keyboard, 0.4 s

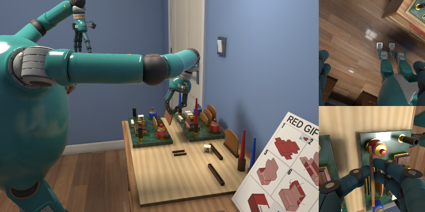R 45 356 1041, -32 95 0, -93 -32 -20, 0, tips 0 -9 145, 12 8 146, -12 8 147. L -392 124 1352, 0 100 -1, 62 -1 -78, 126, tips 0 75 145, 12 -74 147, -12 -74 147. Base. Camera 507, -1 31 95, 100 3 0

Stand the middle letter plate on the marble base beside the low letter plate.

R> a27 f32 w62 j5
